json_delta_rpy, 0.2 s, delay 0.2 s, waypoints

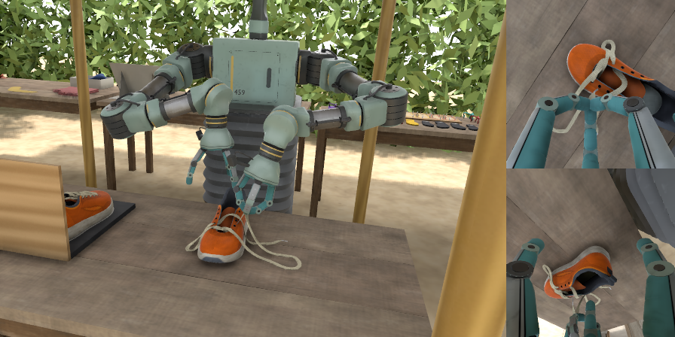R 357 -56 127, 6 6 -100, -29 95 4, 142, tips 0 -82 146, 71 41 147, -70 40 147. L 512 49 102, 18 -31 -93, -53 -83 17, 0, tips 0 6 134, 6 -4 135, -6 -4 135. Base. Camera 1448 172 535, -94 -11 -32, -13 99 5

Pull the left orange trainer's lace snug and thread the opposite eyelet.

{"right": {"position": {"x": -0.5, "y": -0.3, "z": 0.7}, "thumb": {"thumb_x": 0.0, "thumb_y": -0.9, "thumb_z": -0.3}, "index": {"index_x": 0.0, "index_y": -0.1, "index_z": 0.1}, "middle": {"middle_x": 0.3, "middle_y": -0.6, "middle_z": -0.2}}, "left": {"position": {"x": 0.8, "y": -5.9, "z": -4.0}, "rotation": {"roll": 0.5, "pitch": 0.2, "yaw": -0.8}, "thumb": {"thumb_x": 0.0, "thumb_y": -8.8, "thumb_z": -6.9}, "index": {"index_x": -12.0, "index_y": 7.8, "index_z": -10.5}, "middle": {"middle_x": 11.8, "middle_y": 7.1, "middle_z": -9.9}}}
